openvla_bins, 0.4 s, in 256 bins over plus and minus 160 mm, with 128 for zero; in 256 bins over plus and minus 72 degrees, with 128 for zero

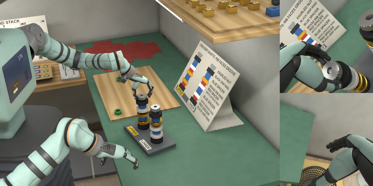R -63 210 1084, 10 65 76, 99 1 -13, 81, tips 13 -10 103, 18 89 104, 3 90 105. L 12 11 1580, 5 88 48, -95 19 -23, 46, tips 13 -10 104, 20 -68 106, 6 -69 105. Base. Camera 1765, -6 -87 -49

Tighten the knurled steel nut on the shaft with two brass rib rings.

128 128 128 128 128 128 255 128 128 128 128 128 128 128 128 128 127 127 128 125 76 98 146 128 128 128 128 128 128 128 128 128 128 128 128
